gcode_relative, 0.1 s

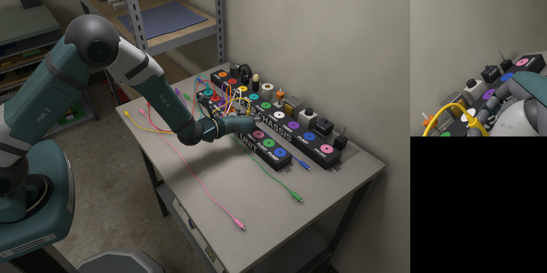R 720 93 935, 68 65 -32, 68 -73 -3, 1, tips 18 35 106, 19 56 107, 7 46 62. Base. Camera 349 -540 1537, 23 69 -69, 92 -38 -8

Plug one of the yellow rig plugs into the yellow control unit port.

G91 G1 X2.4 Y-1.0 Z-3.0 A0.0 B0.0 C0.0 S0.0
